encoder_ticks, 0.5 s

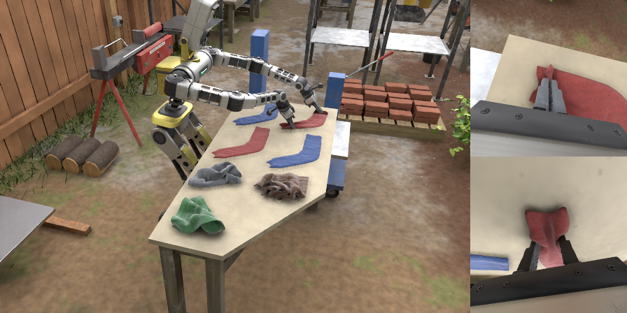R joints 78 -7 -93 50 -110 59 27, 579 110 775, 35 24 -91, -56 83 0, 35. L joints 72 33 -80 45 66 -40 20, 713 328 778, 65 1 -76, 2 -100 0, 3. Torso joints 319. Base. Camera 831 -1738 1803, -25 79 -56, 95 30 1
2934,1971,995,2614,796,2716,2356,35,2863,2420,1139,2563,2796,1589,2281,3,319,0,0,2048

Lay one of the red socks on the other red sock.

2932,1969,999,2605,802,2716,2347,17,2863,2412,1140,2549,2803,1585,2269,4,319,0,0,2048
